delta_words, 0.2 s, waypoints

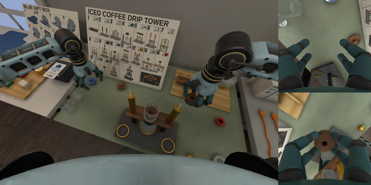R 215 386 215, 0 100 0, 26 0 -97, 23, tips 20 -19 130, 19 20 130, -19 20 130, -19 -20 130. L -239 444 342, 0 100 0, 71 0 71, 62, tips 19 39 131, 19 -39 131, -19 -39 131, -19 39 131. Base. Head 0 58. Camera 1336, 0 85 53, 100 0 0

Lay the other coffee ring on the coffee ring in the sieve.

R left 64 up 61 away 4 tipnear 1 close 14t499511496i500483494m500483493r500517494 L right 0 tipaway 0 open 1i500500500m500500500r500500500 B500501500 E499499
